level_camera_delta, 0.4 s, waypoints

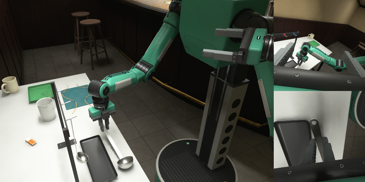R -158 670 769, 4 100 -5, 84 -1 54, 15. L 214 195 579, -85 7 52, 50 -22 84, 110. Camera 749, 0 52 85, 100 1 0

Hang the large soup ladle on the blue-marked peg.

R477436495534473527485 L500500500500500500500
